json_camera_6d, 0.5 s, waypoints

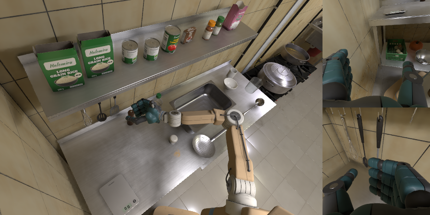R -161 15 1099, -89 -18 42, 41 -71 57, 36, tips 0 -72 181, 43 -10 166, 14 -10 166, -14 -10 166, -43 -10 166. L 3 979 937, -79 -28 55, 61 -49 62, 156, tips 0 97 180, 43 -93 183, 14 -93 183, -14 -93 183, -43 -93 183. Camera 2130, 18 -55 -81
{"right": {"position": [-0.161, 0.015, 1.099], "rotation": [-0.195, -0.680, -0.707, 0.413, -0.711, 0.570], "gripper": 0.036, "thumb": [0.000, -0.072, 0.181], "index": [0.043, -0.010, 0.166], "middle": [0.014, -0.010, 0.166], "ring": [-0.014, -0.010, 0.166], "little": [-0.043, -0.010, 0.166]}, "left": {"position": [0.003, 0.979, 0.937], "rotation": [-0.093, -0.826, -0.556, 0.608, -0.490, 0.625], "gripper": 0.156, "thumb": [0.000, 0.097, 0.180], "index": [0.043, -0.093, 0.183], "middle": [0.014, -0.093, 0.183], "ring": [-0.014, -0.093, 0.183], "little": [-0.043, -0.093, 0.183]}}

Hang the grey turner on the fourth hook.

{"done": true}
